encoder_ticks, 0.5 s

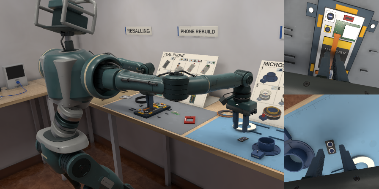R joints 81 80 -86 68 -89 85 -2, 408 -614 881, 0 1 -100, 19 98 1, 34. L joints 84 1 -94 84 -96 86 83, 412 -78 856, 0 0 -100, 0 -100 0, 9. Torso joints 348. Base. Camera -542 -1112 1380, 63 72 -31, 73 -67 -8
2974,2963,1066,2820,1037,3016,2027,34,3001,2063,983,3004,959,3022,2996,9,348,0,0,2048

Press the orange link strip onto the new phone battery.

2975,2962,1067,2820,1036,3017,2027,34,3003,2064,983,3009,960,3023,2999,24,348,0,0,2048
